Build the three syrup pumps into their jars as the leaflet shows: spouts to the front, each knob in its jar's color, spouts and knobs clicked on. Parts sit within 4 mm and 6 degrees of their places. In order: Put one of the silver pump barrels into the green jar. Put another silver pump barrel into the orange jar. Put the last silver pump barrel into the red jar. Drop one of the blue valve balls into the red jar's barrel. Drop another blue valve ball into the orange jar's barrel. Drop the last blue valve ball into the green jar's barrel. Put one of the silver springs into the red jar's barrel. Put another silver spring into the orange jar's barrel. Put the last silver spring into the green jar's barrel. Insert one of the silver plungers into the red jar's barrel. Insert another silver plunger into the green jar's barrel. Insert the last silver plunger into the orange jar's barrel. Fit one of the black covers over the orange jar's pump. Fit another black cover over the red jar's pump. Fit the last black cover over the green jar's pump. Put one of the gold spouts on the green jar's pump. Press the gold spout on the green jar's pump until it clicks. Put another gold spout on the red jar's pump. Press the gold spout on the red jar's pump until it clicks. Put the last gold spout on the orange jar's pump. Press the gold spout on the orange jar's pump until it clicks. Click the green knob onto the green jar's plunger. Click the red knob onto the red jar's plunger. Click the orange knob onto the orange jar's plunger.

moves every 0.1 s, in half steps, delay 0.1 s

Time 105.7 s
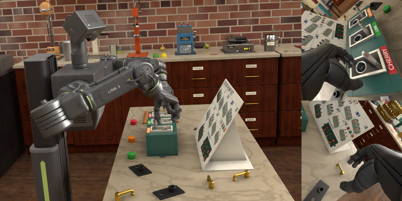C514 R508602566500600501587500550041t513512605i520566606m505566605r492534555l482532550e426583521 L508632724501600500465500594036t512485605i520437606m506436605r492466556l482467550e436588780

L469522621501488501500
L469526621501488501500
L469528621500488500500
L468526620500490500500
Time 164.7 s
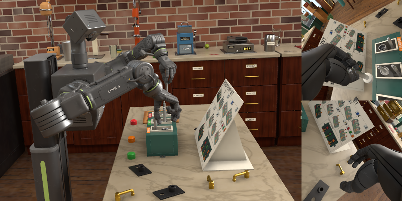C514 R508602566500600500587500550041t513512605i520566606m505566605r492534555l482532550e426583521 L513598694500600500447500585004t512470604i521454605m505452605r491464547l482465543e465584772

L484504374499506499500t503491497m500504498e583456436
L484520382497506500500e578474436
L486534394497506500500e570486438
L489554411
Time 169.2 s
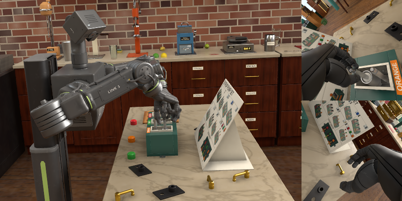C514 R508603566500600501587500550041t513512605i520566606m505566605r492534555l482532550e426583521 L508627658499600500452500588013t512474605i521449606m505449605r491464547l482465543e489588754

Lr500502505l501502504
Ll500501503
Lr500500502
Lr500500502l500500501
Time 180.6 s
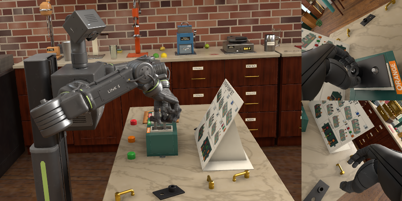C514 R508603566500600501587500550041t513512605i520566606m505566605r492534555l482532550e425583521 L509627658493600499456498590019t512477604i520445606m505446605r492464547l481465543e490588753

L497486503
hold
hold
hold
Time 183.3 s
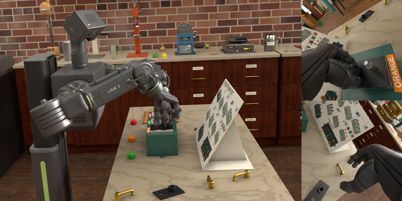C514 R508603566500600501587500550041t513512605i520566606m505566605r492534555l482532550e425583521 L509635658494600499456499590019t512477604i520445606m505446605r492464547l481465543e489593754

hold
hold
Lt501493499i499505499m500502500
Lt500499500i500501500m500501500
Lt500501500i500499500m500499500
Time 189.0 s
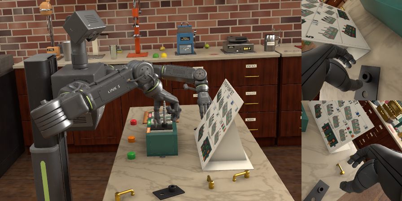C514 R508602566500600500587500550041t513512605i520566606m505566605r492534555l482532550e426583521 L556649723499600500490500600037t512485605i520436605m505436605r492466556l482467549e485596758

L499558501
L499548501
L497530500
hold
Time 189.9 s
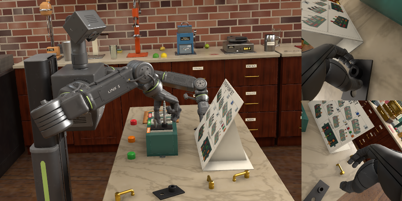C514 R508602566500600500587500550041t513512605i520566606m505566605r492534555l482532550e425583521 L556661723500600500490500600036t512485605i520436605m505436605r492466556l482467549e485601757

Lt500494500m500505500
Lt500494500i500504500m500505500
Lt500495500i500504500m500505500
Lt500495500i500504500m500505500
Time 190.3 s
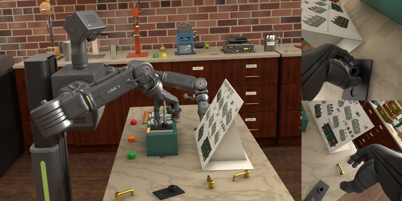C514 R508602566500600500587500550041t513512605i520566606m505566605r492534555l482532550e426583521 L556661723500600500490500600023t513478605i520442605m505443605r492466556l482468550e485601757

Lt500498499i499500500m501500500
Lt500493498i499502500m500502499r500500499l501500499
Lt501489497i499504499m500504498r500500497l501500498
Lt501487496i499506498m500506497
Lm500506498l501500498
Li499507498r500500498l501500498
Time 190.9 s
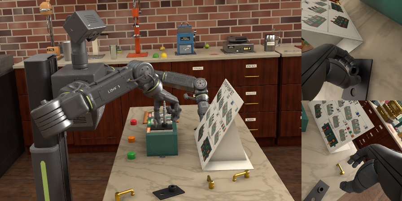C514 R508602566500600500587500550041t513512605i520566606m505566605r492534555l482532550e426583521 L556661723500600500490500600020t513476604i520442605m505444605r492466553l482468549e485601757

Lr500500498
Lr500500498l500500498
hold
Lr500500498l500500498
L497494500
L497478500
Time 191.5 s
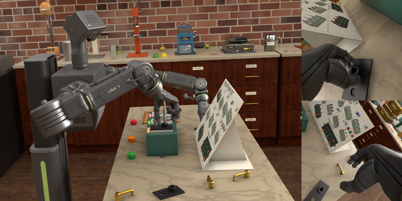C514 R508602566500600500587500550041t513512605i520566606m505566605r492534555l482532550e426583521 L556661723500600500490500600019t513475604i520443605m505445605r492466551l483467546e485601757

L497452500r500499498l500499499e497476506
L497418500e496460510
L496388499500496500500e491452514
L490370490500486500500e483446522
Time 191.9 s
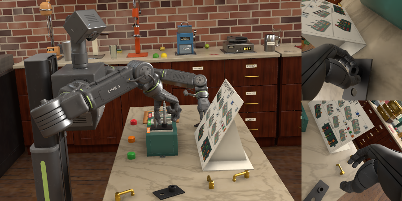C514 R508602566500600500587500550041t513512605i520566606m505566605r492534555l482532550e425583521 L556654723501600500490500600019t513475604i520443605m505445605r492466548l482467544e485598758

L483364480499472501500e471446531
L472378466499454501500i500506499r499499499l500499499e455448537
L461396454499440501500
L456416445497430500500
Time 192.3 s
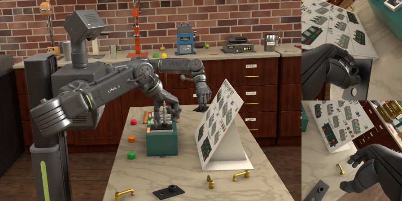C514 R508603566500600500587500550041t513512605i520566606m505566605r492534555l482532550e425582521 L554633720500600500477500597019t513475604i520443605m505445605r492465548l482466544e480589763

L453432440497424500500
L452444438497422500500
L453448437497422500500
L454450438497422500500
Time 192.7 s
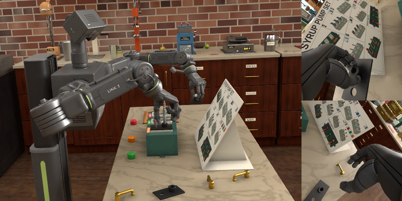C514 R508602566500600500587500550041t513512605i520566606m505566605r492534555l482532550e425582521 L547621711500600501439499580019t513475604i521443605m505445605r491465547l482466543e471583769

L453450440497422500500e500462494
L453452440497422500500
L456452443497426500500
L463460453497436500500e529452469
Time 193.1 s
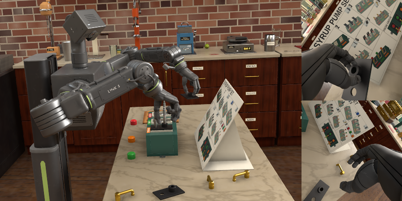C514 R508602566500600500587500550041t513512605i520566606m505566605r492534555l482532550e425583521 L539613701500600500411500546019t513475604i521443605m505445605r491465547l482466543e470577769

L471468464499452501500e525450471
L482482478500470500500e516462479
L490490490
hold
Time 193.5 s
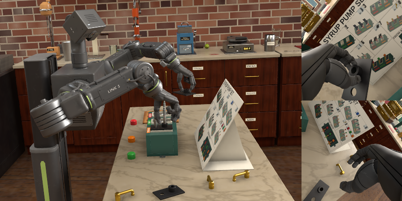C514 R508602566500600501587500550041t513512605i520566606m505566605r492534555l482532550e425582521 L534608694500600500401500517019t513475604i521443605m505445605r491465547l482466543e474570765

hold
hold
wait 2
B500500504
B500500517
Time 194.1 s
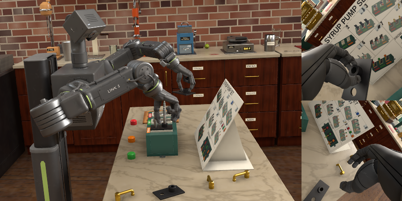C514 R508602566500600501587500550041t513512605i520566606m505566605r492534555l482532550e425582521 L534607693500600500401500515019t513475604i521443605m505445605r491465547l482466543e474569764

B500500535
B500499551
B500499561
B500500565
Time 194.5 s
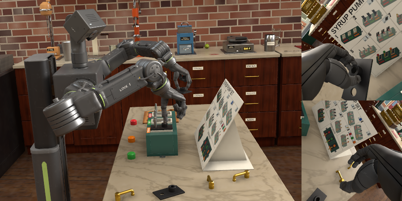C514 R515603574500600501582500558041t513512605i520566606m505566605r492534555l482532550e437582523 L530607704500600500400500506019t513475604i521443605m505445605r491465547l482466543e464569769

B500500563
B500499554
Lt502489497i499507498m500506497r500499499l500499500 B499499540
B500500522
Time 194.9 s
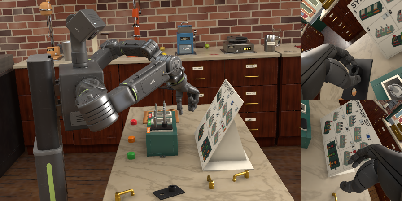C514 R527602594500600500570500571041t513512605i520566606m505566605r492534555l482532550e459582529 L518607724500600500401500488019t513475604i521443605m505445605r491465547l482466543e442569776

hold
hold
hold
hold
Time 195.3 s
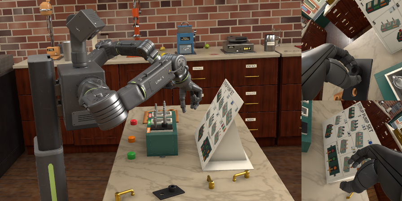C514 R529602598500600500567500574041t513512605i520566606m505566605r492534555l482532550e464582531 L515607728500600500401500484019t513476604i521443605m505445604r491464547l482465543e437569777

L496500499500498500500
L493506490500490500500e509488495
L490512481500478500500e517474486
L488518470500466500500e529460478
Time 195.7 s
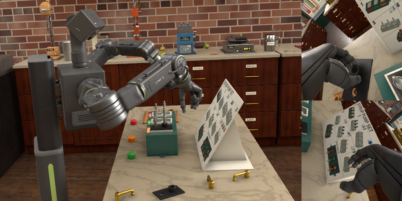C514 R529602598500600500567500574041t513512605i520566606m505566605r492534555l482532550e464582531 L515608728500600500402500482019t513476604i521443605m505445604r491464547l482465543e438568777

L485522464500460500500e539452468
L482526459500456500500e546446461
L482526459500456500500e550444451
L482526459500456500500e553440443
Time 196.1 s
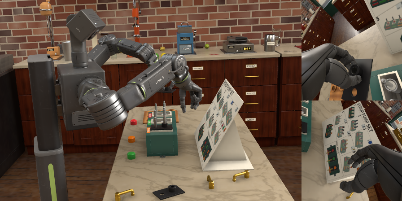C514 R529602598500600500567500574041t513512605i520566606m505566605r492534555l482532550e464582531 L513611722500600500407500462019t514476604i521443605m505445604r491464547l482465543e443561773

L482526461500456500500e551436434
L484522466500460500500t500489497m499505499e547438433
L485518473501466501500e538448438
L489510483500478500500e525468457
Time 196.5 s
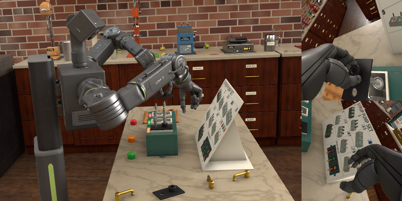C514 R529603598500600500567500574041t513512605i520566606m505566605r492534555l482532550e464582531 L511616715500600500420500441019t513476604i521443605m505445604r491464547l482465543e451551763

L495506491500488500500
hold
hold
hold
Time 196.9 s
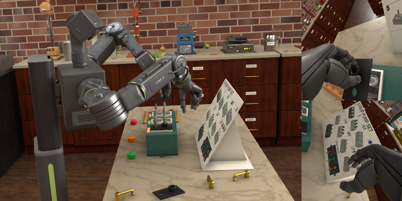C514 R529603598500600501567500574041t513512605i520566606m505566605r492534555l482532550e464582531 L510618713500600500426500433019t513476604i521443605m504445605r491464547l482465543e454547758

hold
L496500501501500501500
L494504503503498503500
L496510504503496503500e509494489
L496512504503494503500e510492487
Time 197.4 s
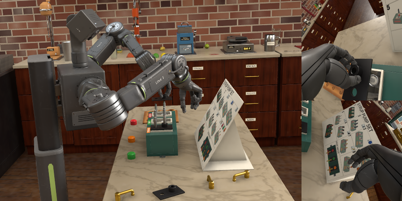C514 R529603598500600501567500574041t513512605i520566606m505566605r492534555l482532550e464582531 L510618713499600501426500432019t513476604i521443605m504445605r491464547l482465543e454547757

L496512504e509494489
L496514501e506496492
L496514501e506498492
L497514500e504498493
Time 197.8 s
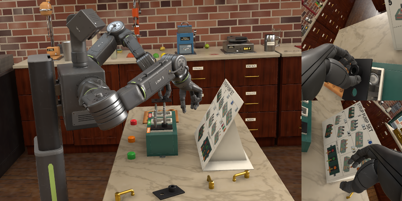C514 R529603598500600501567500574041t513512605i520566606m505566605r492534555l482532550e464582531 L509620713498600502428500431019t513476604i521443605m504445605r491464547l482465543e456546756

L497514500500502500500e506498494
L497514500e506494492
L497512500e504492490
L497512500500506500500e502492490
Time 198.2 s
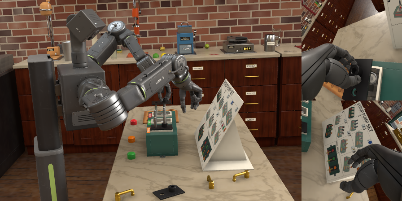C514 R529602598500600501567500574041t513512605i520566606m505566605r492534555l482532550e464582531 L509623713498600502428500431019t513476604i521443605m504445605r491464547l482465543e456545754

L496512499500510500500e500492492
L496512499e502494493
L497514500e504496493
L497514500e506498492
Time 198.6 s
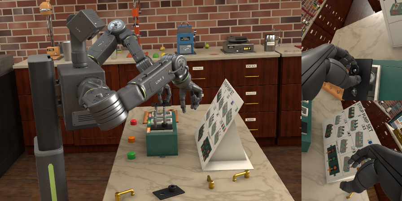C514 R529602598500600501567500574041t513512605i520566606m505566605r492534555l482532550e464582531 L509625713498600502425500434019t513476604i521443605m504445605r491464547l482465543e457544752

L497514500e506498492
L497512500e506498492
hold
hold
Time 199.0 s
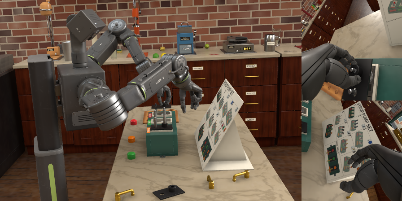C514 R529603598500600501567500574041t513512605i520566606m505566605r492534555l482532550e464583531 L509627713498600502425500434019t513476604i521443605m504445605r491464547l482465543e458544751

hold
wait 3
L499500504
hold
hold
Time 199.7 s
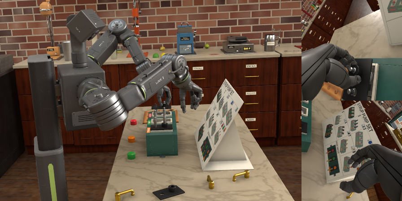C514 R529603598500600501567500574041t513512605i520566606m505566605r492534555l482532550e464583531 L509628713498600502425500434019t513476604i521443605m504445605r491464547l482465543e458543751

L497498503
hold
hold
L497508500
L497518500
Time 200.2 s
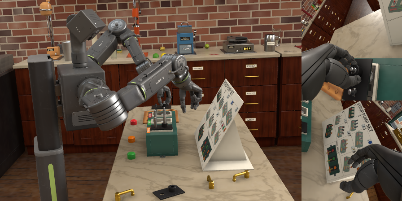C514 R529603598500600501567500574041t513512605i520566606m505566605r492534555l482532550e464583531 L509628713498600502425500434019t513476604i521443605m504445605r491464547l482465543e458544751

L497528500
L499530501
L497528503
L497526503
